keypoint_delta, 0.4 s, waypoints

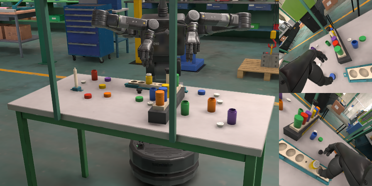R 36 483 1852, 0 100 0, -41 0 -91, 54, tips 15 12 124, 24 81 125, 7 81 125, -10 40 66, -21 39 60. L 254 429 1743, 0 100 0, 11 0 99, 61, tips 15 -9 124, 24 -85 126, 6 -85 126, -10 -40 66, -22 -39 60. Base. Camera 632, -1 34 94, 100 3 0

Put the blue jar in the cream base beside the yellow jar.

R501500499501501506497501497t500500500i500500500m500500500r500500499l500501500 L501500500499501495500501504t500500500i500500500m500500500r500500500l500500500 B508563427
